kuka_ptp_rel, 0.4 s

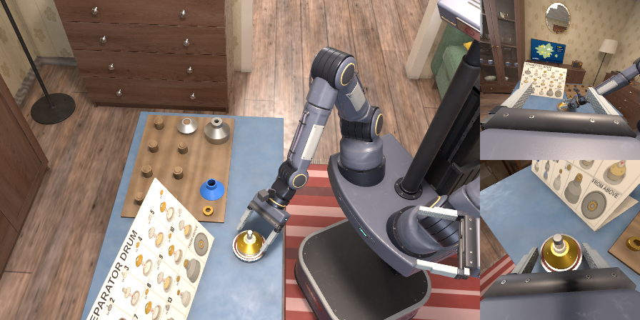R joints -34 38 -17 118 24 -16 151, 527 -30 54, 68 25 -69, 35 -94 0, 88. L joints 19 -34 -20 116 60 77 89, 300 288 412, 77 -64 -7, -63 -77 8, 110. Torso joints 438. Base. Camera 816 534 1213, -25 -57 -78, -91 41 0

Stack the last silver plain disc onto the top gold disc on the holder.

R: PTP_REL {A1 -4.73, A2 -10.83, A3 -10.41, A4 6.68, A5 5.44, A6 4.58, A7 -5.05}
R: GRIP(90.8)
